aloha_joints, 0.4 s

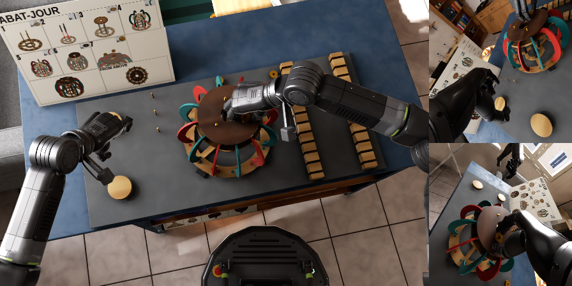R joints 88 10 -85 79 96 -58 -17, 470 122 209, 1 -1 -100, 12 99 0, 29, tips 15 25 124, 23 68 125, 6 68 126, -10 39 65, -21 38 59. L joints 103 92 -101 105 104 -57 -24, 405 433 212, 0 0 -100, -84 54 0, 41, tips 16 -9 117, 15 -86 118, 6 -43 74, -10 -41 66, -22 -39 59. Torso joints 324. Base. Camera 138 190 1165, 27 1 -96, 0 -100 -1
[1.795, 1.603, -1.757, 1.835, 1.814, -0.988, -0.413, 0.42, 0.016, -0.009, 0.117, 0.015, -0.086, 0.118, 0.006, -0.043, 0.074, -0.010, -0.041, 0.066, -0.022, -0.039, 0.059, 1.529, 0.170, -1.478, 1.373, 1.668, -1.018, -0.304, 0.30, 0.015, 0.025, 0.124, 0.023, 0.068, 0.125, 0.006, 0.068, 0.126, -0.010, 0.039, 0.065, -0.021, 0.038, 0.059, 0.324, 0.000, 0.000, 0.000]

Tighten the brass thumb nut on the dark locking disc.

[1.798, 1.604, -1.755, 1.836, 1.814, -0.991, -0.412, 0.42, 0.016, -0.010, 0.116, 0.015, -0.086, 0.118, 0.006, -0.044, 0.074, -0.010, -0.041, 0.066, -0.021, -0.039, 0.059, 1.517, -0.056, -1.400, 0.878, 2.011, -1.455, -1.273, 0.19, 0.015, 0.030, 0.124, 0.023, 0.062, 0.125, 0.006, 0.062, 0.125, -0.010, 0.040, 0.066, -0.021, 0.038, 0.059, 0.323, 0.000, 0.000, 0.000]
